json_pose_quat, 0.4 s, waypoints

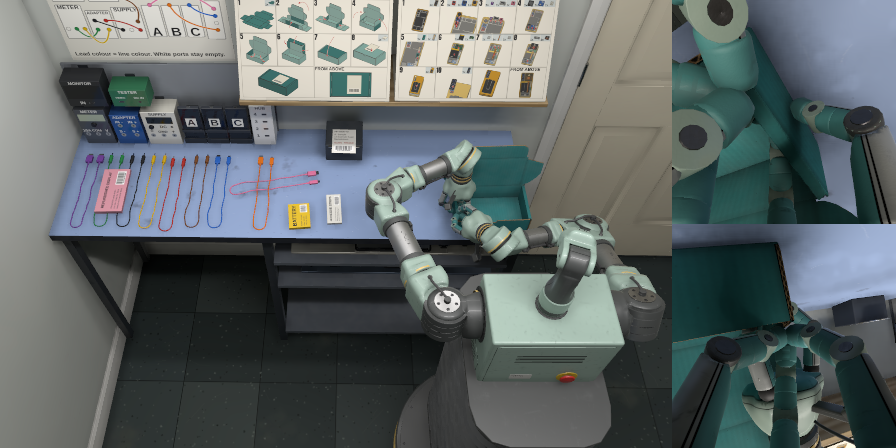R 483 102 877, 78 28 -55, 9 83 56, 0, tips 0 -5 146, 7 5 147, -6 6 148. L 540 101 829, -3 -5 -100, -4 100 -4, 6, tips 0 14 145, 10 -7 142, -3 -6 140. Base. Camera -622 443 2421, 57 1 -82, 1 -100 -1
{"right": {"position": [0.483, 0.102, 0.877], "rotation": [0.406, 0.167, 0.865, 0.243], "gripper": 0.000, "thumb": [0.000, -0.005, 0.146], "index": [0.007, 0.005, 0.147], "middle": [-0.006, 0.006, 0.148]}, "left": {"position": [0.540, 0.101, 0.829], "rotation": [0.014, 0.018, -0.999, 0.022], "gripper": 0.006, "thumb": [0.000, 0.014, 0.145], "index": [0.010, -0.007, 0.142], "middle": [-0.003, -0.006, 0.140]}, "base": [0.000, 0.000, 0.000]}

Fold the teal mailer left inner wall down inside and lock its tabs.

{"right": {"position": [0.483, 0.102, 0.860], "rotation": [0.402, 0.167, 0.867, 0.241], "gripper": 0.042, "thumb": [0.000, 0.022, 0.124], "index": [-0.027, -0.015, 0.112], "middle": [0.030, -0.015, 0.111]}, "left": {"position": [0.540, 0.102, 0.822], "rotation": [0.016, 0.019, -0.999, 0.022], "gripper": 0.000, "thumb": [0.000, 0.008, 0.143], "index": [0.007, -0.005, 0.140], "middle": [-0.002, 0.003, 0.138]}}
